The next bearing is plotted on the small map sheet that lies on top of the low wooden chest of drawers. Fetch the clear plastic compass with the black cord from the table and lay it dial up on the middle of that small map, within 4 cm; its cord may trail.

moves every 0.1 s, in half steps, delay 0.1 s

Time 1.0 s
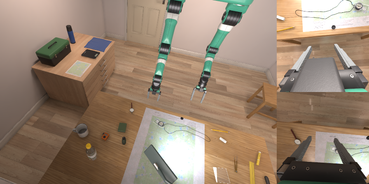C548 R552760463500600500596500471080e563656505 L652759461486588454404500529080e674669536

hold
R501500498
R505500489495504497500
R512500475487510494500
R519498454478518490500
R525492432469526486500
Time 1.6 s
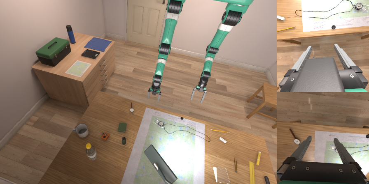C548 R553760461501600497595498469080e563656505 L652759461486588454404500529080e674669536

R526486411460536481500
R525474395451546477500
R515460379445556472500
R500444369438566468500
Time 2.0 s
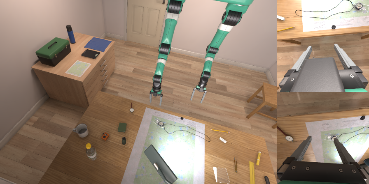C548 R557758447508597475586481453080e563657506 L652759461486588454404500529080e674669536

R477426365434578467500
R447410373431588463500
R417398390428600460500
R382394418428610460500
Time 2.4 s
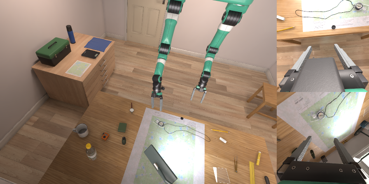C548 R555747425506578438555446436080e563658507 L652759461486588454404500529080e674669536

R353398455432618457500
R330412500435624456500
R318432549440630454500
R319458598446636455500
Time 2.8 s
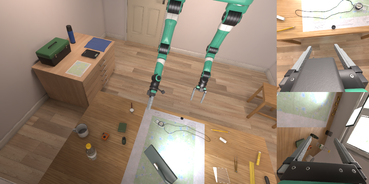C548 R532730414472551419495414449080e563659510 L652759461486588454404500529080e674669536

R330484641450640450500
R347496665451642448500
R368502677446644446500
R393500671438642444500
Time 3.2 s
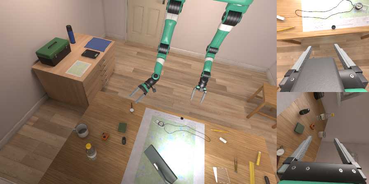C548 R506725430432543440450413494080e563661514 L652759461486588454404500529080e674669536

R422500658432640446500
R451500636430632447500
R480502612433622449500
R506506587440610450500
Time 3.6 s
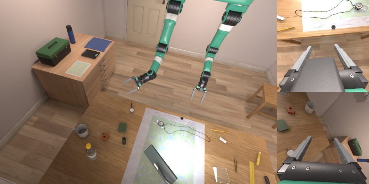C548 R487725461419558492456449574080e560662515 L652759461486588454404500529080e674669536

R523506564449596454500
R531504541456582457500
R536500528462568462500
R534496516471554469500
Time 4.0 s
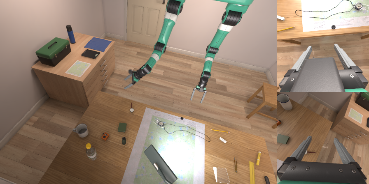C548 R489726474441580512500486599080e556661516 L652759461486588454404500529080e674669536

R529494509477540474500
R522496504485528480500
R513496501491518487500
hold
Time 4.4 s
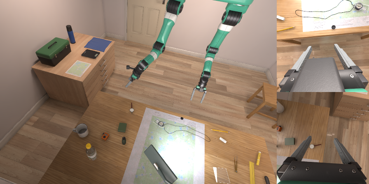C548 R494725476457589512524498597080e554661517 L652759461486588454404500529080e674669536

R503500499
hold
hold
hold
B500501501
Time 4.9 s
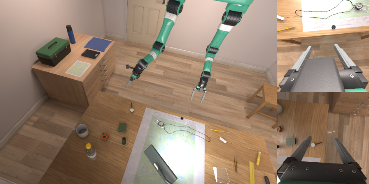C548 R495725476461591512530500596080e553661517 L652759461486588454404500529080e674669536

B501506510
B503515524
R503500499 B504525540
B504533553
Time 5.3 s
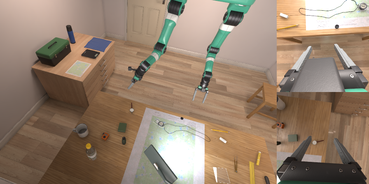C548 R502725468461591510525500597080e556661514 L659760461488588453403500524080e677669537

B503540562
B505543568
B506544570
B507542567
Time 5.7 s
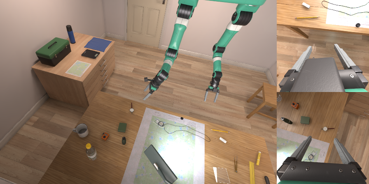C548 R533725440459591503506500600080e576661496 L689759463497588452400500505080e691669541

B507538561
B506531551
B505523537
B503513521
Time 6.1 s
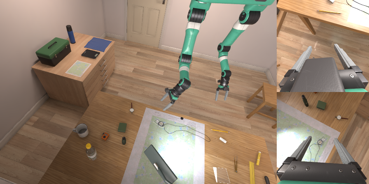C548 R566725419459591496489500599080e600661481 L715759469506588452401500488080e704669546

hold
hold
hold
hold
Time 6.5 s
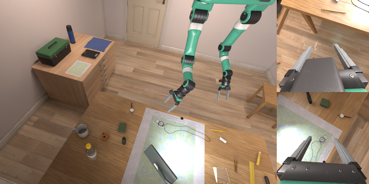C548 R570725417460591495486500599080e605661479 L717759470507588452401500486080e706669548

hold
R500502500 L500502500
R500508500e500508500 L500508500e500508500
R500518500e500518500 L500518500e500518500
R500530500e500532500 L500530500e499532502
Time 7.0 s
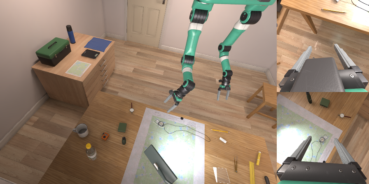C548 R570725417460591494486500599080e604661479 L717760470507588452401500486080e706669547

R500542500e500542500 L500542500e500542500
R500554500e500548500 L500554500e500550496
R500562500e501550498 L500562500e501552494
R500560500e501550498 L500562500e501554494
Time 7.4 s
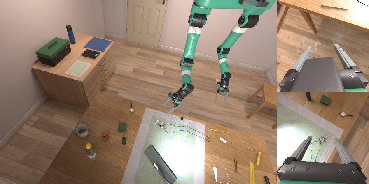C548 R570733417460591495486500599080e604667479 L718768470507588452401500486080e707675547

R500556500e500552500 L500556500e500552496
R500550500e500552500 L500550500e500552500
R500550500e500552500 L500550500e499552502
R500552500e500552500 L500552500e500552500
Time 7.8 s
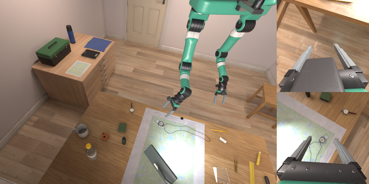C548 R570742417460591494486500599080e604676479 L718777470507588452401500486080e707684546

R500554500e500552500 L500554500e501552498
R500552500e500552500 L500550500e500552500
R500552500e500552500 L500552500e500552500
R500550500e500552500 L500550500e499552502
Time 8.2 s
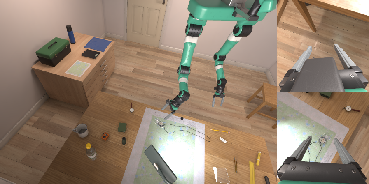C548 R570752417460591494486500599080e604685479 L718787470507588452401500486080e707693546

R500550500e500552500 L500552500e500552500
R500552500e500552500 L500552500e500552500
R500552500e500552500 L500552500e500552500
R500552500e500552500 L500550500e499552502
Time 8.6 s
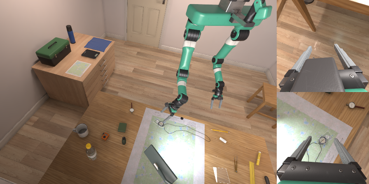C548 R570761417460591494486500599080e604694479 L718796470507588452401500486080e707702546

R500550500e500552500 L500550500e500552500
R500550500e500552500 L500550500e500552500
R500550500e500552500 L500552500e500552500
R500550500e500552500 L500550500e500552500
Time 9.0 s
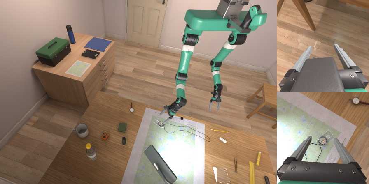C548 R570770417460591494486500599080e604703479 L718805470507588452401500486080e707711546

R500548500e500552500 L500548500e499552502
R500542500e500552500 L500542500e499550506
R500532500e499544502 L500530500e498542508
R500518500 L500518500
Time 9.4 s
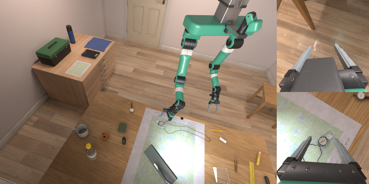C548 R570778417460591495486500599080e604712479 L718813470507588453401500486080e707720547

hold
hold
hold
hold
R503516504500500500476
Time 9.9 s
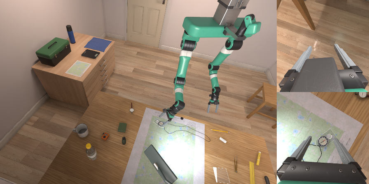C548 R570779417460591494486500599080e604715479 L718814470507588452401500486080e706723548

R505530504 L500500500
R505540504
R503538504
R502532501
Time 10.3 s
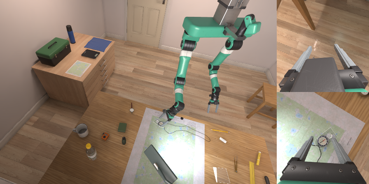C548 R570783418460591495486500599060e605715479 L718814470507588452401500486080e706723548

R502524501
R502514501
R500506500
hold
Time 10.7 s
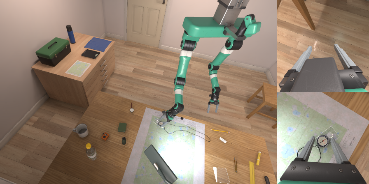C548 R570787418460591495486500599056e605715478 L718814470507588452401500486080e706723548

hold
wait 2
R500502500
R500504500
R499506502
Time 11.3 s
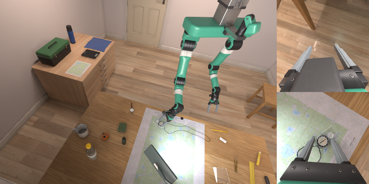C548 R570788418460591494486500599056e605715478 L718814470507588452401500486080e706723548

R499508502
R499508502
R500508500
R500508500
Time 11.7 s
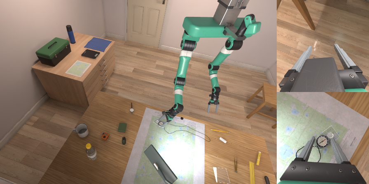C548 R570789418460591495486500599056e604715478 L718814470507588452401500486080e706723548

R501508498
R500510500
R500510500
R500508500
